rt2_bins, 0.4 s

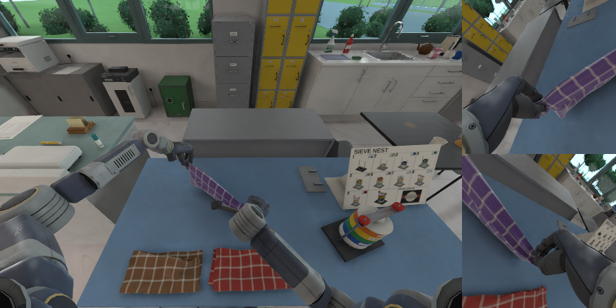R 407 -74 955, 2 -2 -100, 92 -40 3, 0, tips 16 45 122, 22 59 126, 4 59 126, -13 51 122, -28 52 109. L 636 196 996, 3 -2 -100, -72 70 -3, 0, tips 17 -39 126, 22 -52 126, 7 -51 127, -13 -47 122, -28 -49 109. Base. Head 0 44. Camera 116 1 1561, 72 0 -70, 0 -100 0

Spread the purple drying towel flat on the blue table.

0 151 135 150 121 113 118 255 128 128 128 128 128 128 128 128 128 128 128 128 128 128 128 145 139 142 116 115 137 255 128 128 128 128 128 128 128 128 128 128 128 128 128 128 128 128 128 128 128 128
